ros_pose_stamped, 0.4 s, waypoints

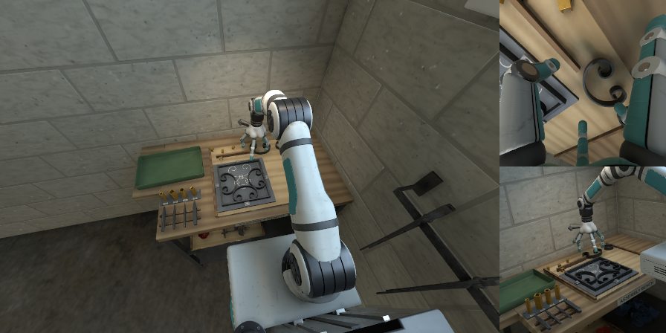R 724 10 89, -3 2 -100, -7 -100 -2, 118, tips 0 -67 147, 113 -36 129, 39 54 147, -39 54 147, -113 -37 129. Base. Camera 16 173 854, 59 -11 -80, -18 -98 0
pose: {position: {x: 0.7245, y: 0.0102, z: 0.0894}, orientation: {x: -0.999, y: 0.033, z: 0.014, w: 0.011}}
gripper: {position: 0.1180}
thumb: {thumb_x: 0.0000, thumb_y: -0.0669, thumb_z: 0.1468}
index: {index_x: 0.1127, index_y: -0.0364, index_z: 0.1294}
middle: {middle_x: 0.0393, middle_y: 0.0542, middle_z: 0.1466}
ring: {ring_x: -0.0394, ring_y: 0.0543, ring_z: 0.1468}
little: {little_x: -0.1126, little_y: -0.0367, little_z: 0.1289}
base: {forward: 0.0000, left: 0.0000, turn_left: 0.000}

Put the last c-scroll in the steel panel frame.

pose: {position: {x: 0.7574, y: 0.0031, z: 0.0712}, orientation: {x: -0.977, y: 0.214, z: 0.015, w: 0.010}}
gripper: {position: 0.1183}
thumb: {thumb_x: 0.0000, thumb_y: -0.0663, thumb_z: 0.1468}
index: {index_x: 0.1123, index_y: -0.0362, index_z: 0.1298}
middle: {middle_x: 0.0388, middle_y: 0.0537, middle_z: 0.1467}
ring: {ring_x: -0.0400, ring_y: 0.0550, ring_z: 0.1467}
little: {little_x: -0.1127, little_y: -0.0366, little_z: 0.1288}
